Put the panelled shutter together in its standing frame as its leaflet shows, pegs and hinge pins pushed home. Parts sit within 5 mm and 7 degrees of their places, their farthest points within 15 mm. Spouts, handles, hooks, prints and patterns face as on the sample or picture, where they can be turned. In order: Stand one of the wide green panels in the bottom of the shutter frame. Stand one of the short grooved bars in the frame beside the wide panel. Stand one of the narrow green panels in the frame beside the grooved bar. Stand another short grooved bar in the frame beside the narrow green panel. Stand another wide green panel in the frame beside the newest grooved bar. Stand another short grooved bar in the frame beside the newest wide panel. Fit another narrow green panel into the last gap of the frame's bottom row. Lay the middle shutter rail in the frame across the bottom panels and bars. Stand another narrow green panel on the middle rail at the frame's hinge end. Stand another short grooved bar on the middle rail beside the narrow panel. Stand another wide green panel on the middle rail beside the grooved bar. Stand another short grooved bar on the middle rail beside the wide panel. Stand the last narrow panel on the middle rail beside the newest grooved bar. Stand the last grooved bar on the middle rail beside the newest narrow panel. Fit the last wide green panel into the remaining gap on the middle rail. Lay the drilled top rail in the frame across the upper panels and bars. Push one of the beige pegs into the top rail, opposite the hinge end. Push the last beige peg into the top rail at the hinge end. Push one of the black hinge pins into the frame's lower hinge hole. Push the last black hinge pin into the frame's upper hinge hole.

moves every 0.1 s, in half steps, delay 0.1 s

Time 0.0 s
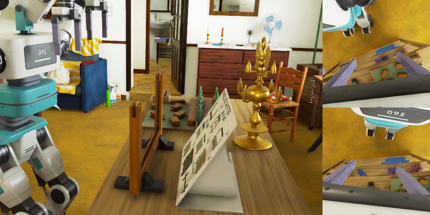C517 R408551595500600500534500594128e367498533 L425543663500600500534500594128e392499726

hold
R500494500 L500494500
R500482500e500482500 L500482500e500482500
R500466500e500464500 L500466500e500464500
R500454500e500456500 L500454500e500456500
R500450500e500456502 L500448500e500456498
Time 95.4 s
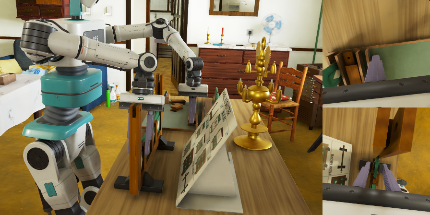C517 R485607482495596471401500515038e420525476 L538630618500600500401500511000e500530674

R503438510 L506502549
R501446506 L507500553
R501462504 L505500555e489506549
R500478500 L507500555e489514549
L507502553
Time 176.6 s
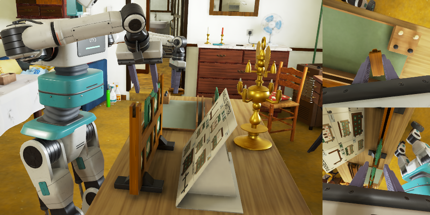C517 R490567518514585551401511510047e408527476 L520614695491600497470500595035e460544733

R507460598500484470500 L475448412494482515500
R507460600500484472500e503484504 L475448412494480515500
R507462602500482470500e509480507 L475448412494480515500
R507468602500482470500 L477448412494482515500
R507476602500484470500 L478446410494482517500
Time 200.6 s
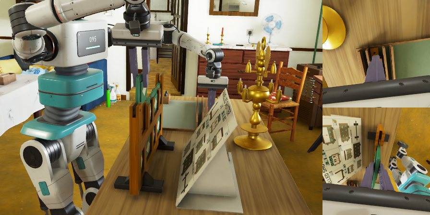C517 R486558489505595529401500515017e412515481 L558621614500600500401500512000e509536668

R498510488498500500500 L502546502
R499516494 L500532500
R498518500 L500516500
R500518502
R500516500
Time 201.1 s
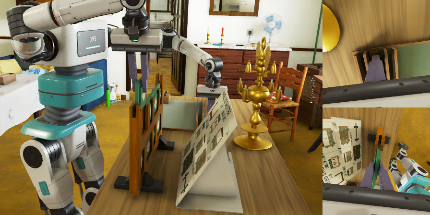C517 R486562487505596529401501515017e411516480 L559630613500600500401500512000e510541666

R498514500 L500498500
R498508500
hold
hold
R500514500
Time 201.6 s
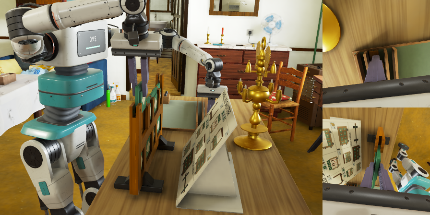C517 R486564487505596529401501515017e410518479 L559630614500600500401500512000e510541667

R500532500
R500544500
R500550502e493510495
R500552502e493512495
R500546500
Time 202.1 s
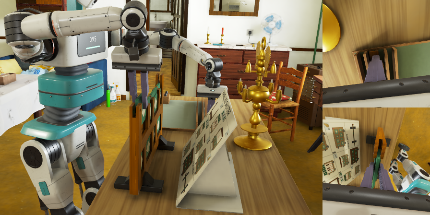C517 R486575487505596529401501515017e409520478 L559630613500600500401500512000e510541667

R500536500
R500526500
R500520500
R500516500
hold
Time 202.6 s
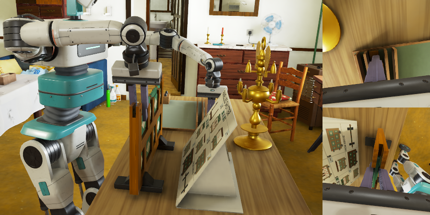C517 R486583487505596529401500515017e408524477 L559630614500600500401500512000e510541667

hold
R500502500500500500522
hold
hold
hold
hold
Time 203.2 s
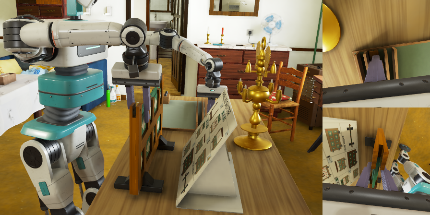C517 R486584487505596529401500515038e408524477 L559630614500600500401500512000e510541667

hold
R500496500
R499486496 L501500506
R497472492 L502500514
R498458488 L503500523
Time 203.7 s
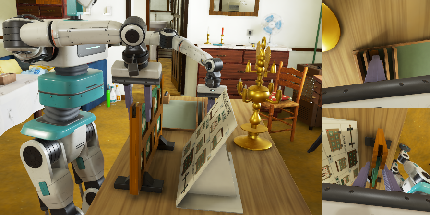C517 R486582486505596529401501515039e408524477 L559630614500600500401500512000e510541667

R498448486 L504500531
R500440488 L505500541
R499440494 L506500549
R498452498 L505500551
R500470500 L505500551
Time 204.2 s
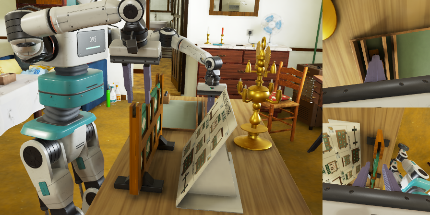C517 R485567483505596529401501515039e410519479 L560630625500600500401500512000e509540674

R500486500 L508500549
L508502549
L507502551
L505500551
L506500549
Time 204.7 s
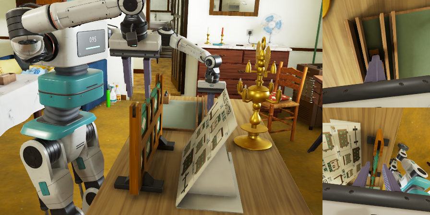C517 R485564483505596529401501515039e410518479 L562630639500600499401500512000e506540684

L508500549
L507500551
L507500551
L505500551
L505500551e489494521
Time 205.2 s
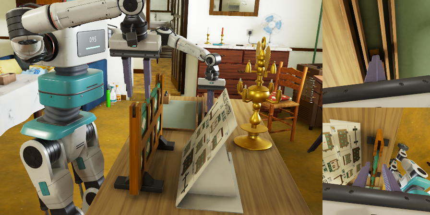C517 R485564483505596529401501515039e410518479 L563630652500600499401500512000e504541692

L507500551
L508502549
L506502545
L505500539
L504500531
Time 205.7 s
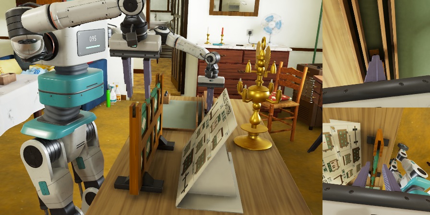C517 R485565483505596529401500515039e410517479 L565630666500600500401500512000e501540697

L504496519
L501482506
L500466498
L501458504504500499500
L503460523506500499500
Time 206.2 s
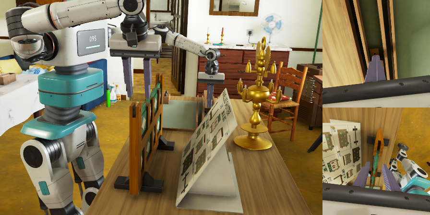C517 R485564483505596529401501515039e410517479 L565625669500600500401500512000e500539700

L507474555512500500500
L511484586516500498540
L514488605520500499540
L515488611523500497540
L515488611523500497540
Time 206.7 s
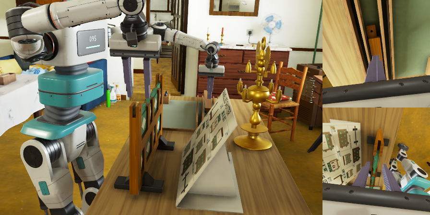C517 R485564483505596529401501515039e410517479 L568619689502599514401500512000e497537703

L513488611523500497540
L513488611523500497524e495494505
L514488607523500497500
L514494591518500498500
L511504572514500498500
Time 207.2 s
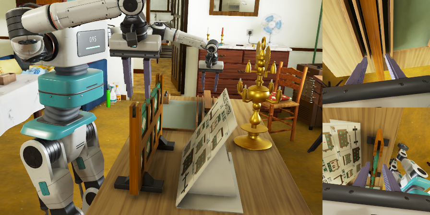C517 R485564483505596529401501515039e410518479 L571616719504594534401500512056e496536705

L506516547
L503522525
L503516508
hold
hold
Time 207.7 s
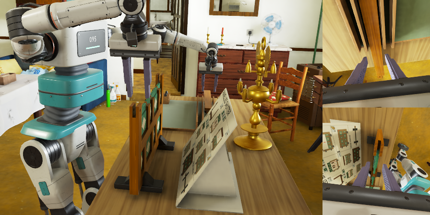C517 R485564483505596529401501515039e410518479 L573620729505592538401500512056e497539704

hold
L497510506502498500500
L497522510
L500536514
L502542516
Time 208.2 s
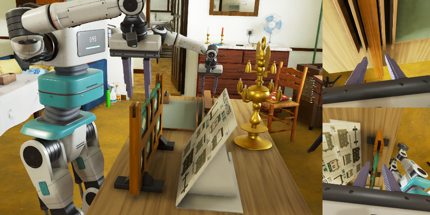C517 R485564483505596529401501515039e410518479 L572623730504592539401500511056e497540704

L502540516
L502534514
L500526512
L501518508
L502510502
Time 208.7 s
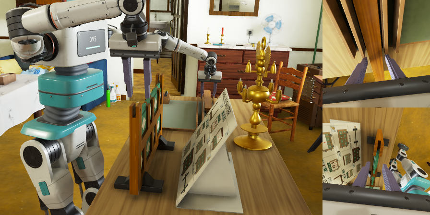C517 R485564483505596529401501515039e410518479 L572632734504592539401500511056e499546701

hold
hold
hold
L500500502500500500460
L500500502500500500460
L500500500500498500460
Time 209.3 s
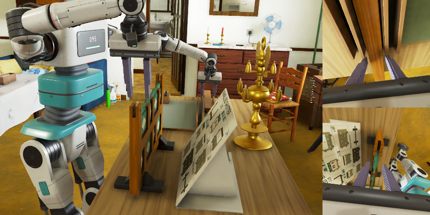C517 R485564483505596529401501515039e410518479 L573633734504592539401500511056e499547700

L500500500500500500460
L500500498500500500490
L500500500500500500490
R500500502500502502509 L500498500500500500490
R502496518503504504500 L500484500
R501492540509506507500 L500468500
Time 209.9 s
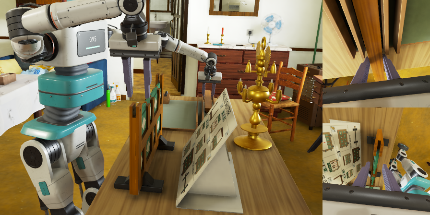C517 R485564484505596529401500516039e411518479 L573633734504592539401500511039e499547700

R501488571515510512500 L500454500
R501486595518512517500 L498444498
R502482609522514519500e523492511 L498436498
R501480613523516521500e522490513 L497434492498502498500
R501480611523516521500 L488438470501510496500
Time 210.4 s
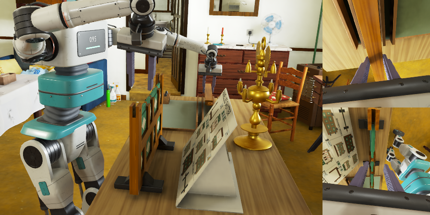C517 R486561504496591542404485525048e415516481 L573620734504592539401500511039e497540704

R503480611523516521500 L479444445501518494500
R505480612523518521500 L474444426499522492500
R509478612524518519500 L471444415499526490500
R518478609526516520500 L469446411499528490500e461484535
R528478607525516522500 L468446409499528490500e470492526
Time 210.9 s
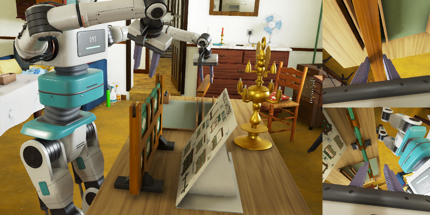C517 R487555536487578561415460534048e422516485 L567604719518590539404507528039e485533718

R539480604523518521500 L468446409501526492500e477500519
R545480601524518519500 L468446409501528492500e484496512
R552480598524518519500 L468444409499528490500e489492507
R556478594524518519500 L468444409499528490500
R556478594524516519500 L468446409501528490500
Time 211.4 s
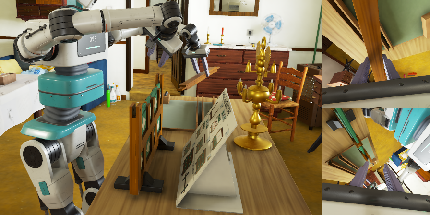C517 R497550564484559579431436534048e435518493 L559589694537587533416516552039e478532723

R558478594524516519500 L468446407501528490500
R558480594524518519500 L468444407499528492500
R556478592524518519500 L468444407499528492500
R551480586520516517500 L468444407501528490500e517466478
R545486575516514514500 L466446407501530490500e518462472
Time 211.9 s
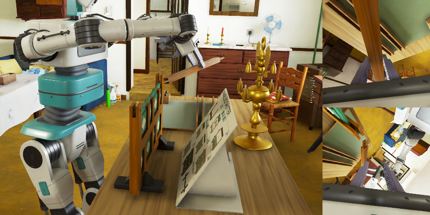C517 R513544591488538592451417527048e449524507 L550574669553582522435523573039e480528721

R527494556511510510500 L466444407501530490500e518462472
R509502538506504503500 L466444407501528490500e518460468
R500502518 L466444407499528490500e517458464
R499502504 L466444407499528490500e515456462
L466444407501528490500
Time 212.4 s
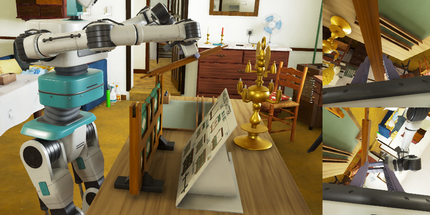C517 R519542605491529595459412523048e455527514 L541559643566575507460527588039e485516712

L466444409501528490500
L469448415501526490500
L472454426499524490500
L477466443499518494500
L485478464501512496500e498480482
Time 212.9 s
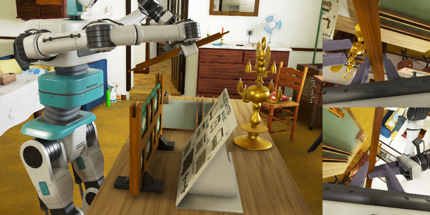C517 R519542604491529595459412523048e454527514 L532545619573568491486528595039e489505700

L494488483e497486494
hold
hold
hold
R496508512
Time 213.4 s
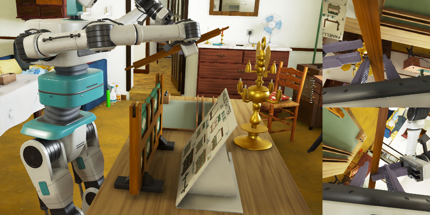C517 R519542605491529595459412523048e454527514 L530542614573567487491528596039e489502698

R493516523502502500500
R491518535
R495512540
R497510538
R498510530
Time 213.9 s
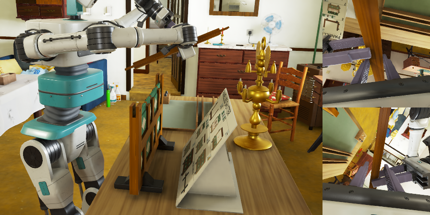C517 R518546611492528596459412522048e455528515 L530542614573567487491528596039e489502698

R498506514
hold
hold
R500498500500500500460
R500498500500500500460
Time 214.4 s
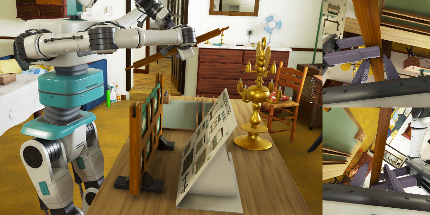C517 R517547615492528596459412522048e456529516 L530542614573567487491528596039e489502698

R500500500500500500460
R500500500500500500461
hold
hold
L500500500500500500516
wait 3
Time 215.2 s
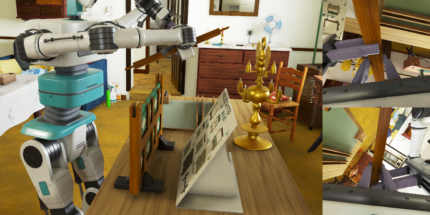C517 R517547615492528596459412523025e456529516 L530542614573567487491528596039e489502698

hold
hold
L498498500
L488488502
R498498498 L475476505
R489500489496496497500 L463468507
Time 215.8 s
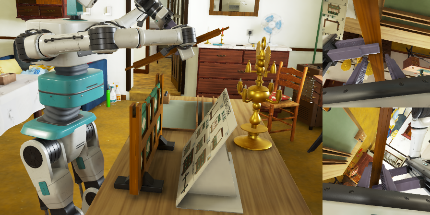C517 R517547615492528596459412523025e456529516 L529541615573567487491528596055e488502698

R481502477491492495500 L455462508
R467506459483488490500 L453458508
R455508444476484485500 L456458510
R450510437474482484500 L467464520
R450510437474482484500e471454476 L484474532
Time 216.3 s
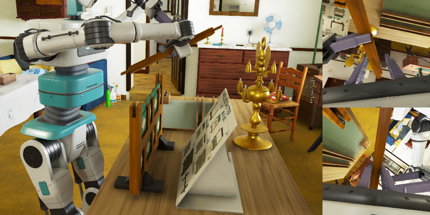C517 R511549607487541590450418529025e452523512 L518530617573567487492528596055e484497698

R450510435472480484500 L506488549
R450510433472480484500 L518496559e482536556
R450510433472480484500 L520500549
R450508433472480484500 L514500534500500500500
R455508431474480484500 L508500517
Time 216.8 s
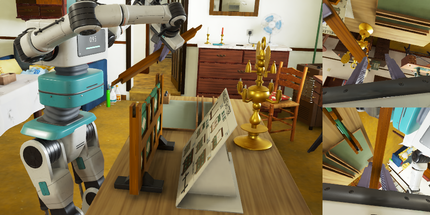C517 R497552589480565573432437538025e443512505 L519527629573567487492528596055e480503709

R461508428474480484500
R468508425472480484500
R476508422472482484500
R484508421474482484500
R493506418474480484500
